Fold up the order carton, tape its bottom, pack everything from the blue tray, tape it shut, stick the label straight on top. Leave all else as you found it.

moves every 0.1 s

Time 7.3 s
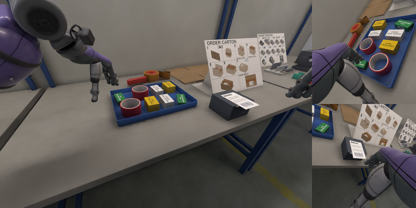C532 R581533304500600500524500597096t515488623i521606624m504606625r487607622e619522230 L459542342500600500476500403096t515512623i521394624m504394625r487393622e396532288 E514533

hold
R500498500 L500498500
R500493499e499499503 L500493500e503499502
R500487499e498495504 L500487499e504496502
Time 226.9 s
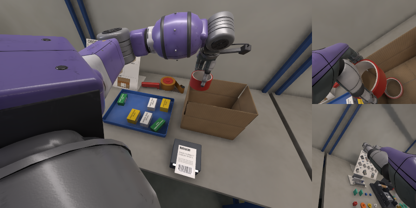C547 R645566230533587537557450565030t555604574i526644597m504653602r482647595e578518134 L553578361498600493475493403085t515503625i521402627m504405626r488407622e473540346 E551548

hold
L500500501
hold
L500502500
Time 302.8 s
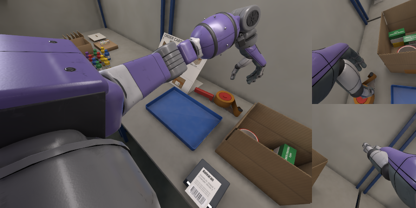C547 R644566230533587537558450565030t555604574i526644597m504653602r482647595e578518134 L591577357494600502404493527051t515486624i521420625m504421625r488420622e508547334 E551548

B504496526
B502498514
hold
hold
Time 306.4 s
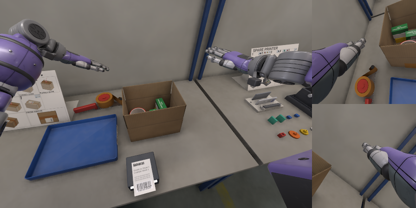C545 R562567362480587546465450579031t558602575i526643597m504653602r482647595e621519261 L424578367496600495435493425030t556396574i527357597m504347602r482356598e410547282 E486545

Rt530447525i497492507m500493503r502498502
Rt508415537i495489508m500483505r504491507
Rt464400531i496491506m500483503r505486508
Rt435413509m500490501r503490504
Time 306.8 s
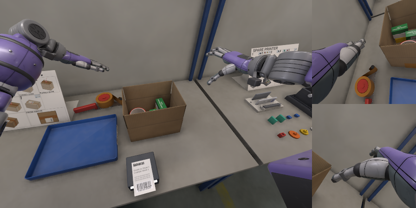C545 R562567362480587546465450579096t559502618i521631606m504634608r487635604e621519261 L424578367496600495435493425030t555396575i527357597m504347602r483355597e410547282 E486545

Rt448449495m500495500
Rt472475488r500498500
Rt489490493
Rt499496495
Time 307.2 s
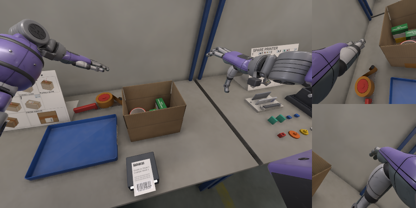C545 R562567362480587546465450579096t517464608i521630607m504631608r487631604e621519261 L424578367496600495435493425030t555396575i527357597m504347602r483355597e410547282 E486545

Rt496499498
R503502506500501498500t498500499 L505500496499500501500
R512508526500505491500 L520501483497502503500
R520515542499508485500 L533503472494504506500
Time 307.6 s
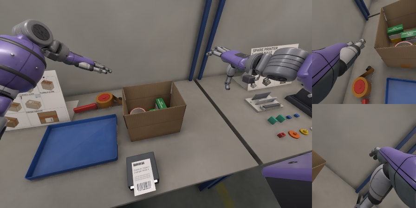C545 R566569369490588547465453581096t515464606i521630607m504631608r487631604e621523265 L430578362492599493434489426030t555396575i527357597m504347602r483355597e410549281 E486545

R518524541494505484500e486577531 L537503470493504506500
R509530535490500484500e475569536 L537502469493503506500
R490530526487493485500 L537502467493503506500
R477530516484487487500 L538502467493504506500
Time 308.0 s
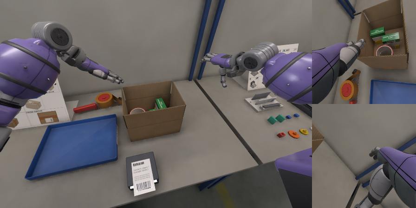C545 R567582382508595531454476585096t515464606i521630607m504631608r487631604e612550279 L445579348482597484432476431030t555396575i527357597m504347602r483355597e409554279 E486545

R467529507483482491500 L540504466492504506500
R462523501485478494500 L541503466492504507500
R459516495488475497500 L541502466492504507500e508494509
R458511491490474499500 L538502467492504506500e503484509
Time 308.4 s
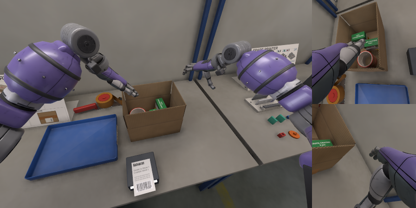C545 R551591381508599513426497567096t515464606i521630607m504631608r487631604e599557293 L462580333470592475431461439030t555396575i527357597m504347602r483355597e412555281 E486545

R456508489491473501500 L524501478495503504500e501486507
R457505489492474502500 L508500493498501501500e501495502
R457503487494473503500 Le500499500
R456499486495472505500
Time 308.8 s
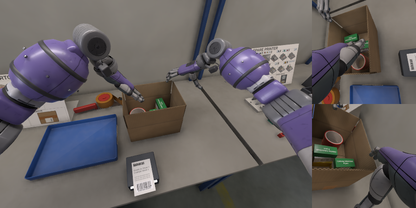C545 R532593375501600505405500533096t515464606i521630607m504631608r487631604e587559302 L466580329467591473431458441030t555396575i527357597m504347602r483355597e413552283 E486545

R458498484496473506500
R461496485497474506500
R475496490498483504500
R491499496499494502500 L500500500
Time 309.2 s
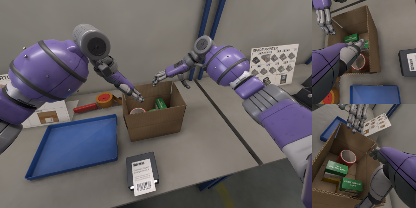C545 R518592370494600500400494503096t515464606i521630607m504631608r487631604e577559308 L466580329468591473431458441030t555396575i527357597m504347602r483355597e413552283 E486545

hold
hold
hold
hold
